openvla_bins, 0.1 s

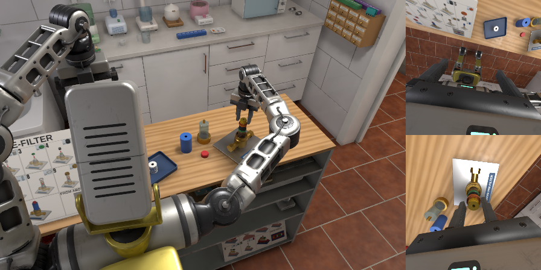R 163 -64 1207, -1 73 69, 89 32 -33, 36. L -277 -83 768, -1 73 69, 94 -23 26, 110. Base. Camera 931, 1 -73 -68

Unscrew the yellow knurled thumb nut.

128 128 128 128 159 157 82 128 128 128 128 128 128 255 128 128 128
